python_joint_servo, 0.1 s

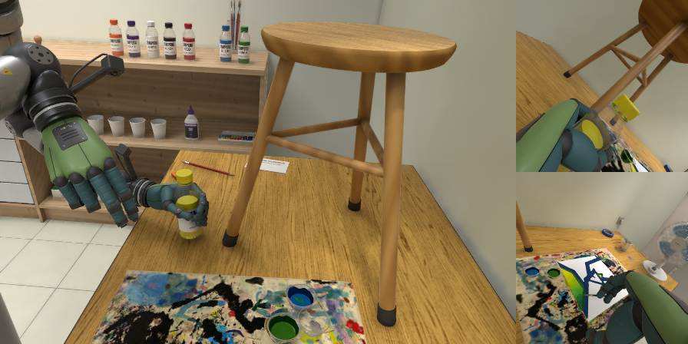R joints 64 11 -84 111 22 -115 123, 479 30 221, 22 14 -97, 80 -59 10, 48, tips 15 15 125, 23 79 125, 6 78 125, -10 40 67, -22 39 60. L joints -18 14 -8 98 45 15 53, 493 213 94, 78 -62 -4, -62 -78 -6, 5, tips 16 -32 122, 21 -56 123, 4 -47 121, -12 -52 120, -28 -68 109. Camera 810 -314 526, -29 83 -48, 93 35 4
right.servo_j([1.120, 0.197, -1.473, 1.939, 0.389, -2.011, 2.149])
right.gripper.move(0.048)
right.move_thumb(0.015, 0.015, 0.125)
right.move_index(0.023, 0.079, 0.125)
right.move_middle(0.006, 0.078, 0.125)
right.move_ring(-0.010, 0.040, 0.067)
right.move_little(-0.022, 0.039, 0.060)
left.servo_j([-0.319, 0.240, -0.142, 1.709, 0.778, 0.261, 0.917])
left.gripper.move(0.005)
left.move_thumb(0.016, -0.032, 0.122)
left.move_index(0.021, -0.056, 0.123)
left.move_middle(0.004, -0.047, 0.121)
left.move_ring(-0.012, -0.052, 0.120)
left.move_little(-0.028, -0.068, 0.109)

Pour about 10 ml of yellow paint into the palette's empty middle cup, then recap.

right.servo_j([1.120, 0.198, -1.473, 1.940, 0.389, -2.010, 2.149])
right.move_middle(0.007, 0.078, 0.126)
right.move_little(-0.021, 0.039, 0.060)
left.servo_j([-0.265, 0.244, -0.239, 1.685, 0.737, 0.277, 0.903])
left.gripper.move(0.000)
left.move_thumb(0.018, -0.054, 0.114)
left.move_index(0.020, -0.044, 0.118)
left.move_middle(0.004, -0.046, 0.121)
left.move_ring(-0.011, -0.048, 0.118)
left.move_little(-0.028, -0.067, 0.109)
